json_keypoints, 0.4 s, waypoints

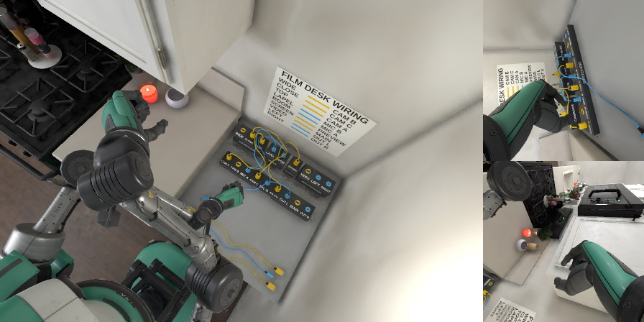R 474 120 597, 74 2 -67, -3 100 0, 16, tips 15 25 124, 15 68 125, 7 44 74, -10 40 66, -21 39 59. L 560 -36 134, 61 43 -67, -58 82 0, 10, tips 15 -29 124, 15 -64 126, 6 -44 74, -10 -40 66, -21 -39 59. Base. Camera 346 -136 1028, 34 14 -93, 56 -82 8
{"right": {"points": [384.9, 116.9, 677.2, 474.5, 101.5, 596.8, 473.4, 137.6, 596.9], "thumb": [15.0, 25.0, 124.3], "index": [15.1, 68.4, 125.1], "middle": [6.6, 43.9, 74.1], "ring": [-9.7, 40.0, 66.1], "little": [-21.0, 39.2, 59.3]}, "left": {"points": [486.7, -87.2, 213.6, 551.2, -23.6, 133.6, 568.2, -47.7, 133.5], "thumb": [14.6, -29.5, 124.2], "index": [15.4, -64.3, 125.6], "middle": [6.2, -43.8, 74.1], "ring": [-9.7, -40.3, 65.7], "little": [-21.2, -39.3, 59.3]}, "base": [0.0, 0.0, 0.000]}

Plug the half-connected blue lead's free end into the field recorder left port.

{"right": {"points": [383.3, 116.3, 677.7, 473.0, 101.0, 597.4, 472.0, 136.9, 597.4], "thumb": [14.7, 24.7, 124.2], "index": [14.9, 68.6, 124.9], "middle": [6.6, 43.3, 73.5], "ring": [-9.8, 40.0, 66.0], "little": [-21.6, 39.3, 59.0]}, "left": {"points": [486.0, -87.7, 213.7, 550.6, -24.1, 133.8, 567.5, -48.1, 133.7], "index": [14.9, -64.6, 125.4], "middle": [6.1, -43.8, 73.9], "ring": [-9.9, -41.1, 64.8], "little": [-21.3, -39.8, 59.0]}, "base": [-8.0, 26.6, 0.210]}
